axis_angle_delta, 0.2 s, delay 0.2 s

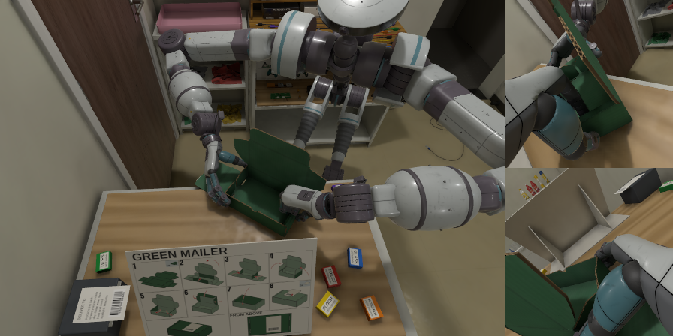R 628 -169 52, 12 92 -37, 99 -13 -1, 119, tips 21 -18 149, 30 137 148, 6 136 149. L 658 21 48, -2 -8 -100, 11 99 -8, 7, tips 22 -37 152, 24 -73 152, 8 -57 78. Base. Camera 1091 73 818, -56 -24 -79, -40 91 1

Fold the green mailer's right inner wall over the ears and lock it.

right position: 0.0 0.0 0.0; rotation: 0.26 0.96 0.01 1.0; thumb: 0.0 -0.1 -0.2; index: 0.0 0.1 -0.1; middle: 0.0 0.2 -0.1
left position: 0.0 0.0 0.0; gripper: 0.4; thumb: 0.0 -0.3 -0.1; index: 0.0 0.0 -0.1
base: 0.0 0.0 0.0
